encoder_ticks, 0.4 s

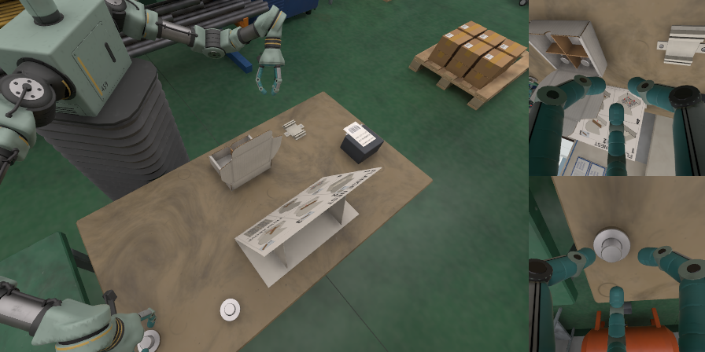R joints 54 86 -67 77 112 -88 9, 371 -668 85, 5 -7 -100, 99 15 4, 52, tips 0 -34 147, 30 17 147, -29 17 147. L joints 57 24 -20 75 122 -135 -33, 599 180 187, 7 -58 -81, 40 76 -51, 28, tips 0 22 146, 19 -11 146, -19 -11 147. Torso joints 402. Base. Camera 651 -609 846, -3 52 -85, 99 13 4
2665,3023,1289,2929,3325,1051,2156,52,0,-34,147,30,17,147,-29,17,147,2694,2326,1822,2904,3439,510,1673,28,0,22,146,19,-11,146,-19,-11,147,402,0,0,2048

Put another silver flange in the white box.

2665,3017,1293,2896,3326,1053,2138,52,0,-34,147,30,17,147,-30,17,147,2694,2327,1822,2904,3440,510,1673,28,0,22,146,19,-11,146,-19,-11,147,402,0,0,2048
